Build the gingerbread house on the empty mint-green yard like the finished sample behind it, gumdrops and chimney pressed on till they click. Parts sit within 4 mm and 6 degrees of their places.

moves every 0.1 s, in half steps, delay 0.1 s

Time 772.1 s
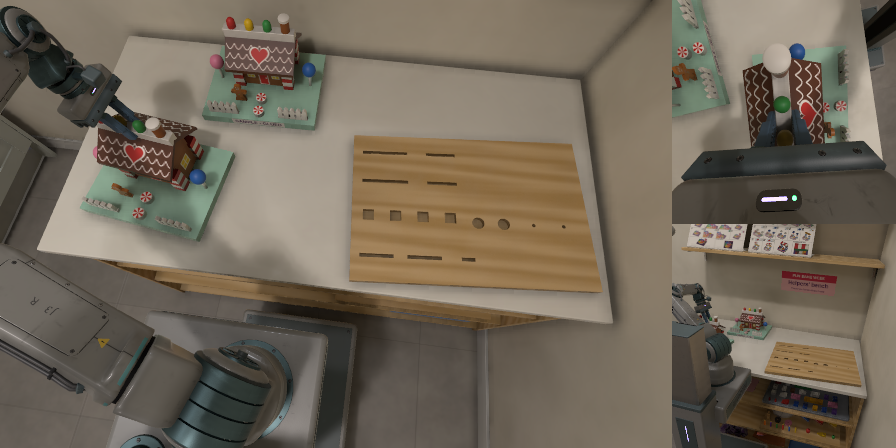C570 R395653354533594491475499403021e388585273

R500514500
R500514500
R500510500
R500508500
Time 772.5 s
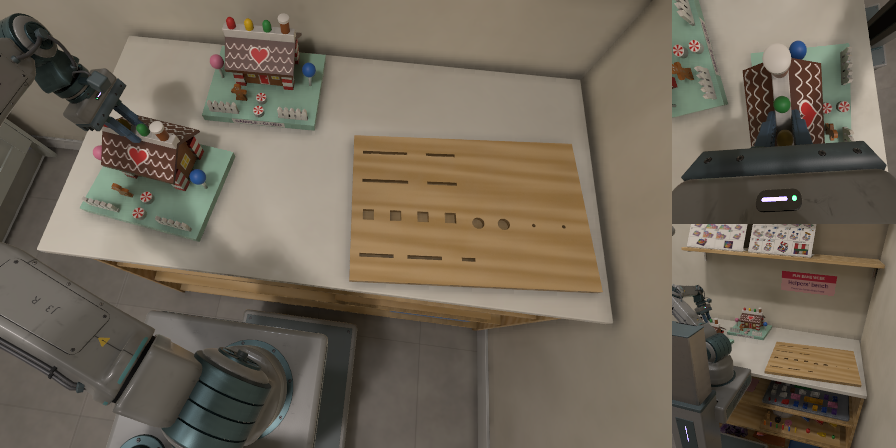C570 R395656354533594491475500403021e387586274

R500508500
hold
hold
R502502499500500500515
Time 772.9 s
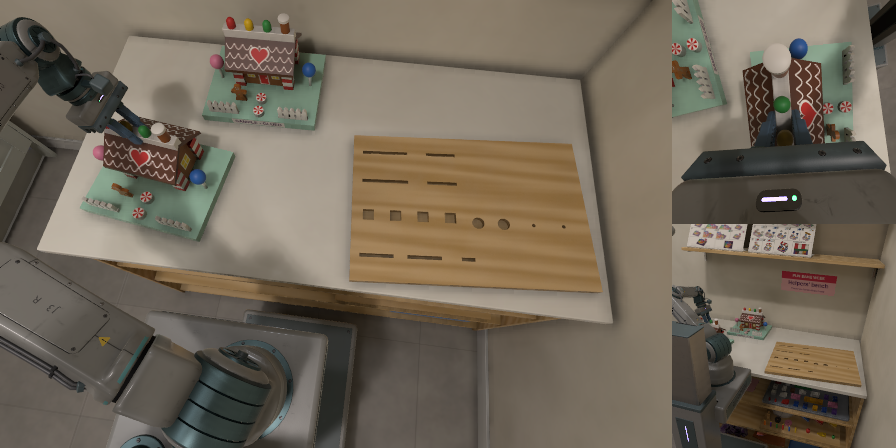C570 R395658355533594491475500403021e387587274

hold
hold
R500500500
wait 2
R498492501
R494482502
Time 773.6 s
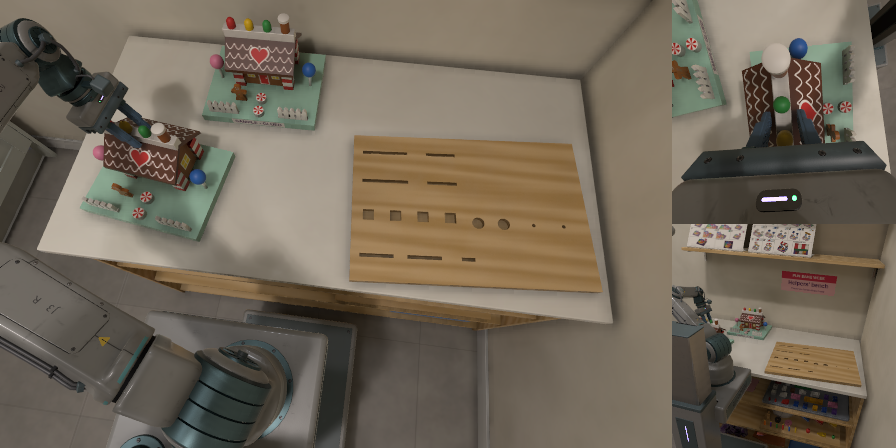C570 R395658354533594491475500403036e387587274

R490468503
R486456502
R483440496e505484493
R480428486e504478483
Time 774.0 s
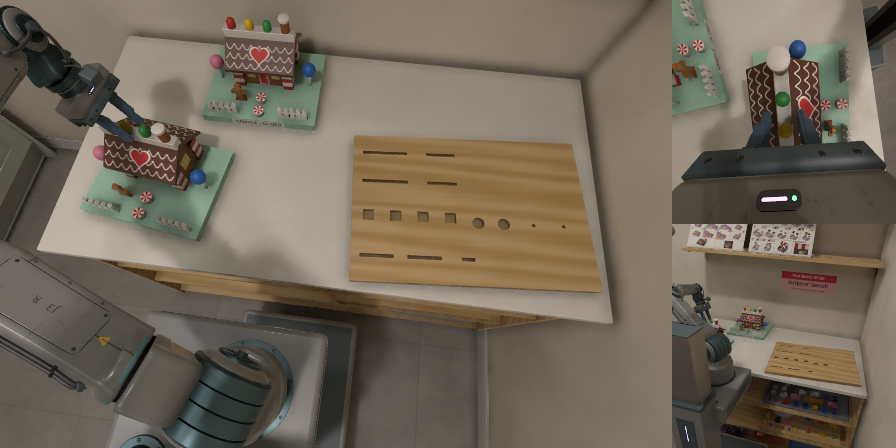C570 R393652355533594491475500403036e388585274

R472432458
R466446429
R463470408
R463492399
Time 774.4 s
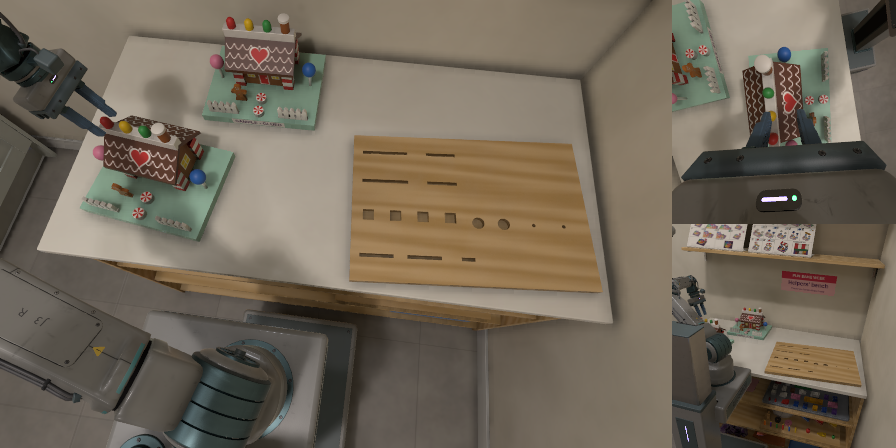C570 R387638347533594491475500403036e388578266

R467502397e486476407
R466504400e490482408
R469504408e495484420
R473504420e501486433
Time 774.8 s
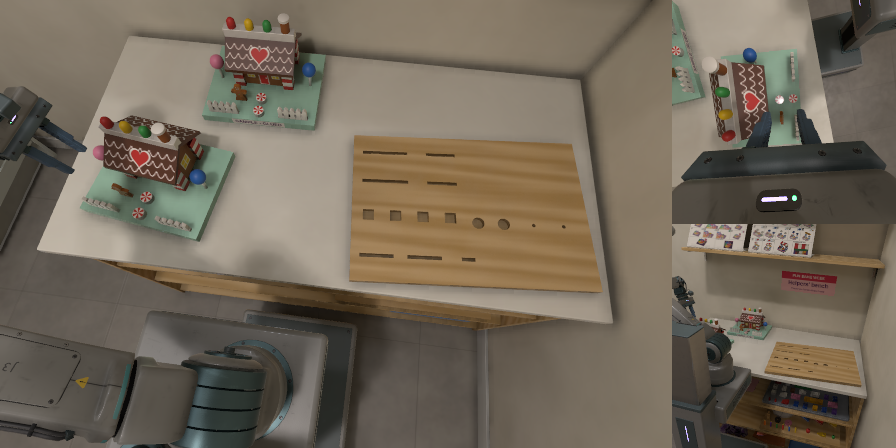C570 R379638325533594491475500403036e385573246

R480502440e501490452
R487502461
R493500482
R499500496
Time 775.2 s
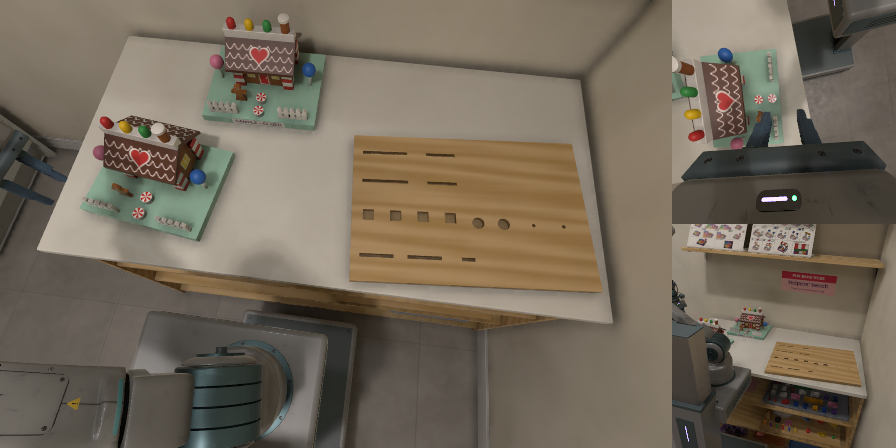C570 R375639311533594491475499403036e385570235

hold
hold
hold
hold
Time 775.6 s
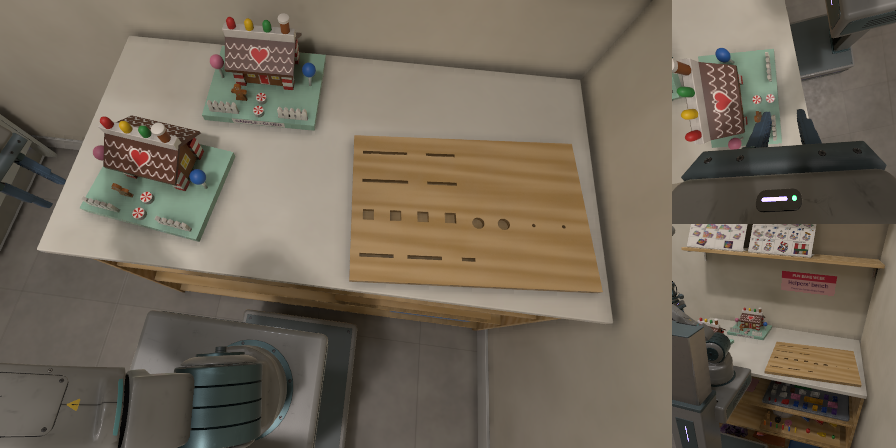C570 R375639311533594491475499403036e385570235

hold
hold
hold
hold
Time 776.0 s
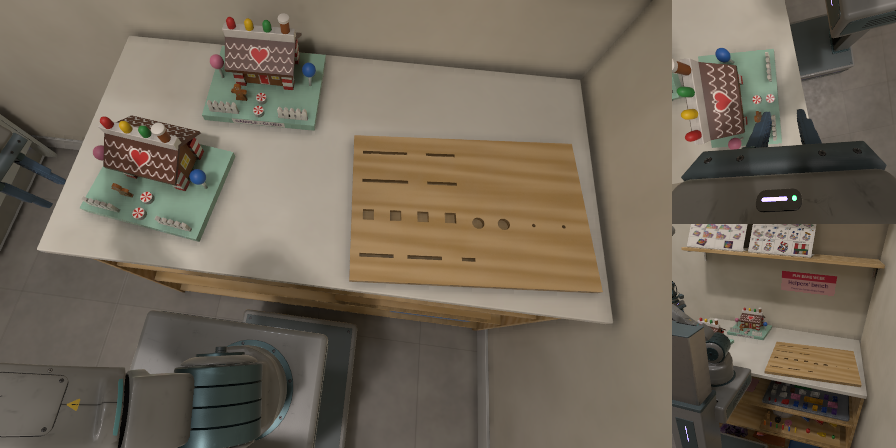C570 R375639311533594491475499403036e385570235

hold
hold
hold
hold
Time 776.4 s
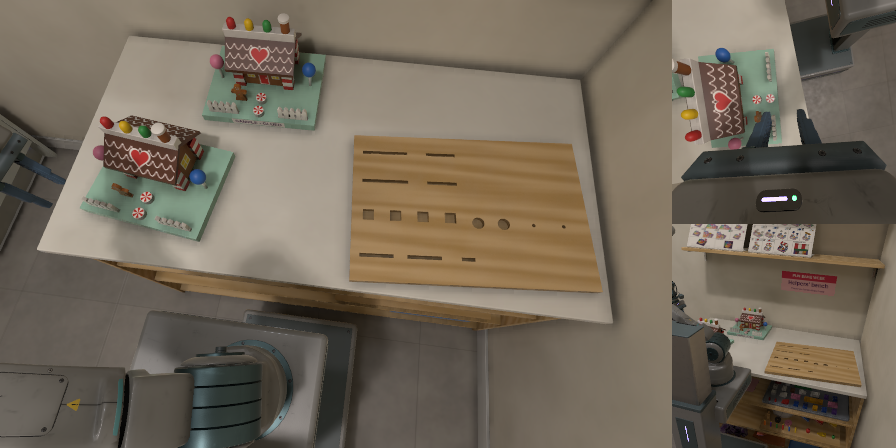C570 R375639311533594491475499403036e385570235

done
